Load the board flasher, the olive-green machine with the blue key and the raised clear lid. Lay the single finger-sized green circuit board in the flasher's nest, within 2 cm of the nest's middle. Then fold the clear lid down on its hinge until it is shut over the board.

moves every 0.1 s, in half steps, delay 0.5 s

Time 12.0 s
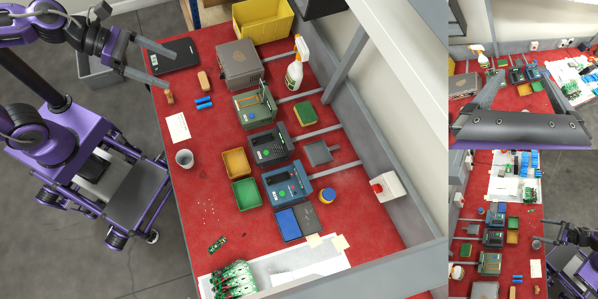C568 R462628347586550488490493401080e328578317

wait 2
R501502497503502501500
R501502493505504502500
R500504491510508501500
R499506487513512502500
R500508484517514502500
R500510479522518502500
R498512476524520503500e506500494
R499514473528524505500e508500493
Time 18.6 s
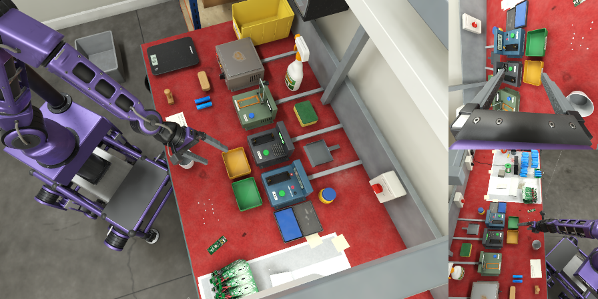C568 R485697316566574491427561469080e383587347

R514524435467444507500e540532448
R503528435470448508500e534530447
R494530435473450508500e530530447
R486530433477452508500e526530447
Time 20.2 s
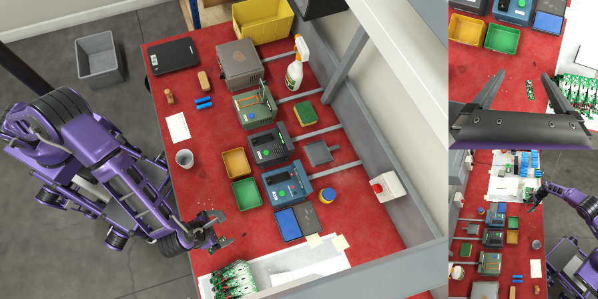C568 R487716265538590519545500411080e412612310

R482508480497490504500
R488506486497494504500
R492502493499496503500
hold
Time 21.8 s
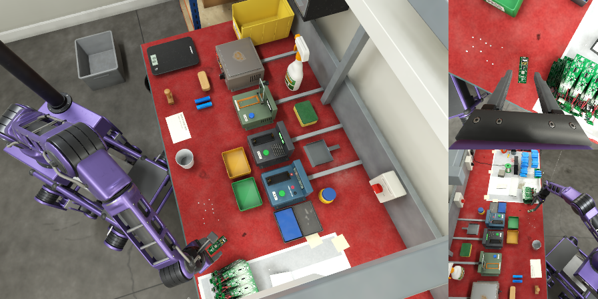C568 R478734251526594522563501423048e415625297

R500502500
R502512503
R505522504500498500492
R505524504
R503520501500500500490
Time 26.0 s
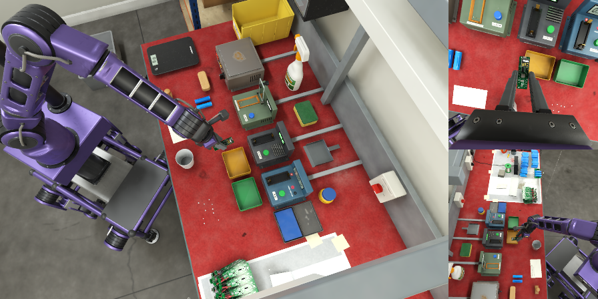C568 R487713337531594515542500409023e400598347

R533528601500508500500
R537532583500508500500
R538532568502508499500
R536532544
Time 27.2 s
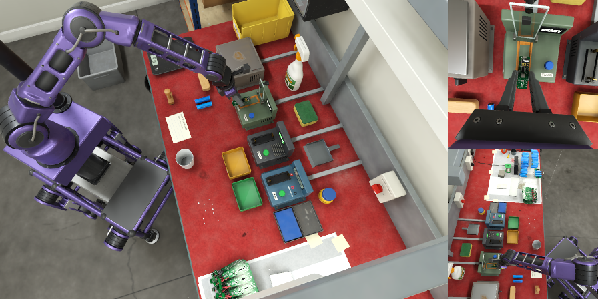C568 R503726386533594510528500404023e406621379

R525506509
R530512509
R528514510
R520516507
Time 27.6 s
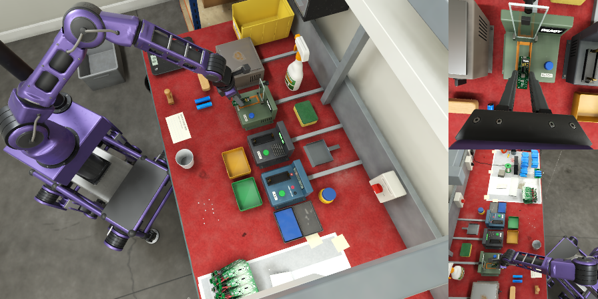C568 R503726386533594510528500404023e406621379

R512516505
R505514502
R503508501
hold
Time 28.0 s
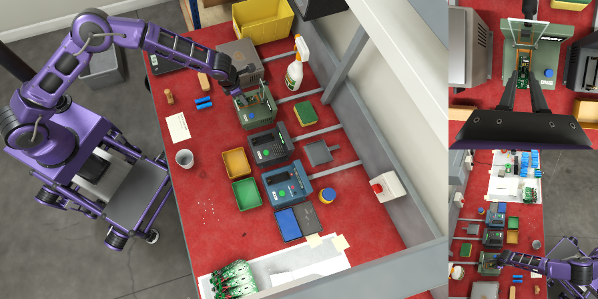C568 R508728388533594510528500404023e409625379

R500502500498500501510
R500502500498500501507
hold
hold
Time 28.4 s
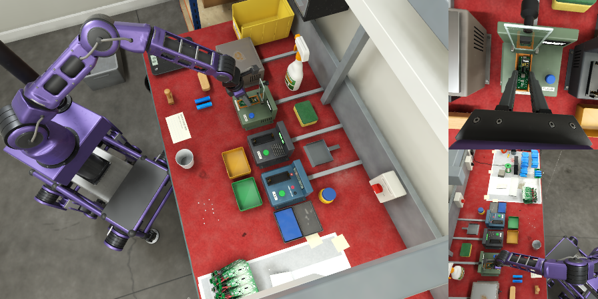C568 R511731388533594510528500404023e411630379

hold
hold
R504474503504500491500
R507444505505500481500
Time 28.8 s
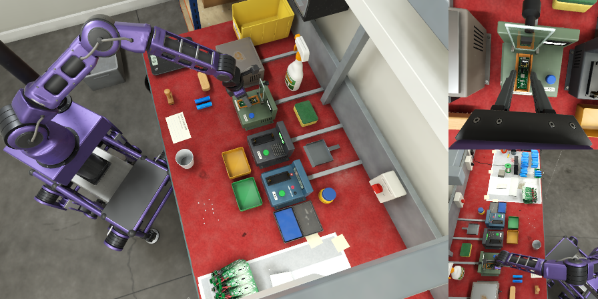C568 R511731389533594509528500404030e411631379

R513414507508500473500
R523406508509500470500
R534402508509500470500
R544412514509500470500
R557442516510500472500
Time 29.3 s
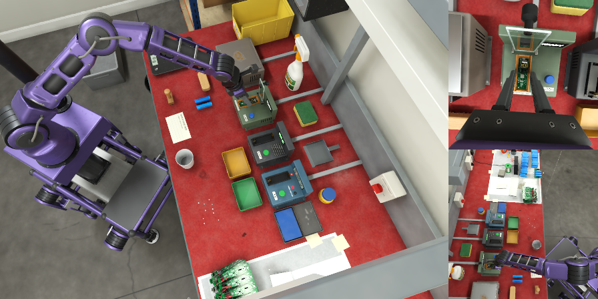C568 R511728389537592511528500404030e410629379

R562478516507500476500
R549512514504500486500
R526530511502500495500
R496532500
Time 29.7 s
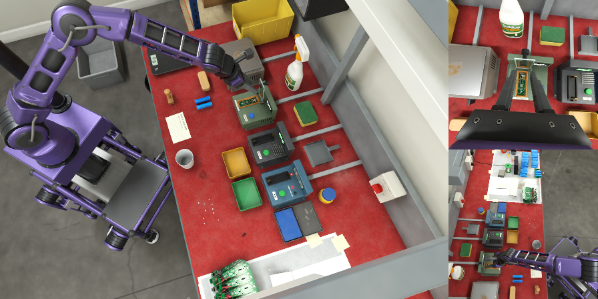C568 R517708391556581517529500404030e404615376

R470522491
R456514486
R448518485499500503500
R448524485
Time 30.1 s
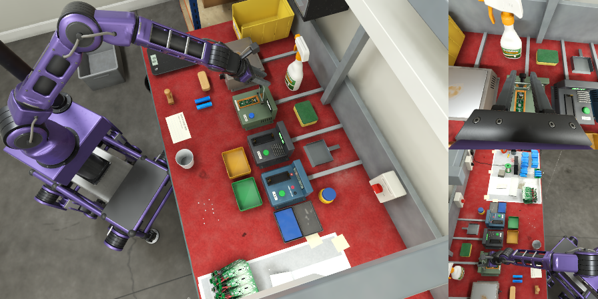C568 R528705394566572520529500404030e407616372

R452528488499498503500
R459530488499498503500
R463534491497500504500
R468536492497500504500
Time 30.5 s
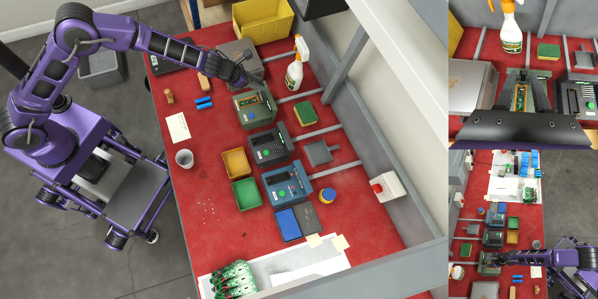C568 R521709392567572520528500404030e408614367

R476538493500500504500
R483538494500500504500
R487536498
R493530499499500503500
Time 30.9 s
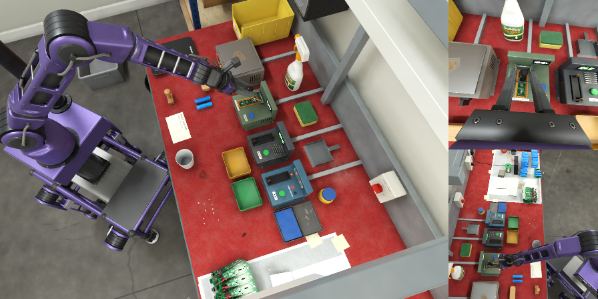C568 R512716389565573519529500404030e409609355

R496522497499500503500
R497516499
R499512498
R502506499
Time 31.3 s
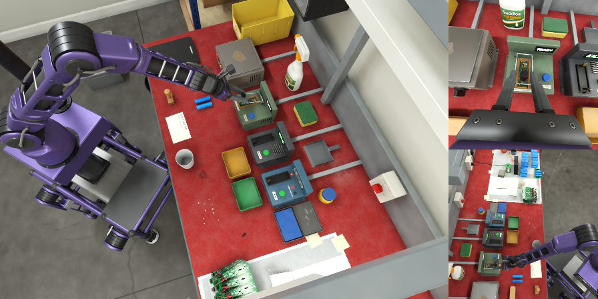C568 R507724388563575519529500404030e412610349

R501504502
R500504500
R500504500501500502500
hold
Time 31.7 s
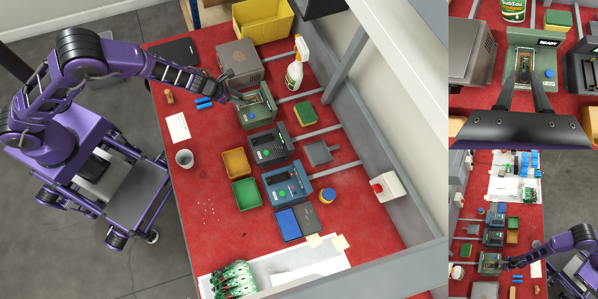C568 R506728387563576518528500404030e414613347

hold
R492480498498500501540
R484454495498500501540
R467428491500500500540
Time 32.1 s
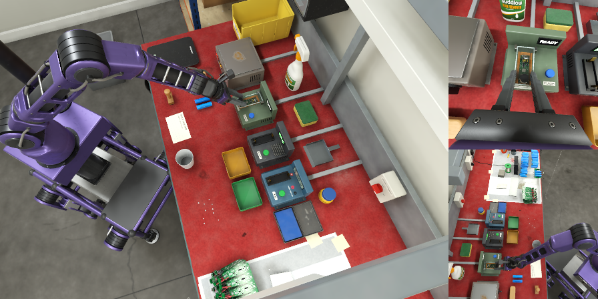C568 R506729387563576518528500404030e415614347

R455424484500500500529
R451434486
R457454488
R475478491
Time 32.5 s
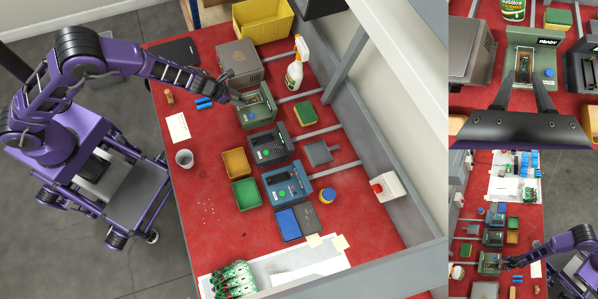C568 R505726387562576518528499404044e414612348

hold
R500502500
hold
hold
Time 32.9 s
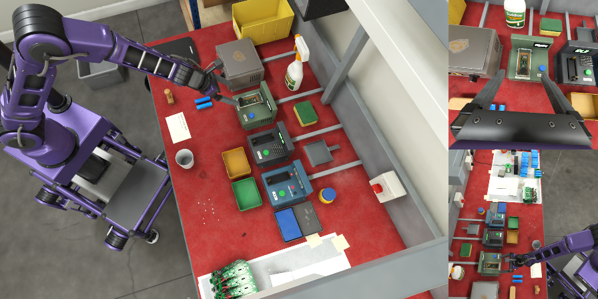C568 R496711385562576518529500404080e402599348

hold
hold
hold
hold
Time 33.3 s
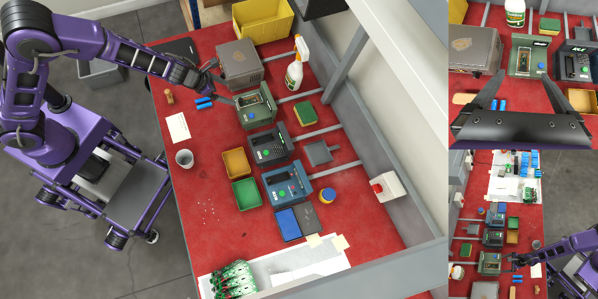C568 R494709384562576518529500404080e398596348

hold
hold
hold
hold
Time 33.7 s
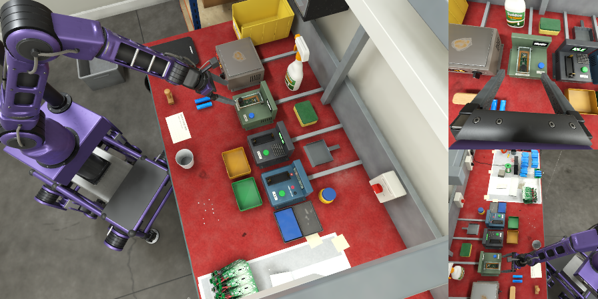C568 R494709384562576518529500404080e398596348

hold
hold
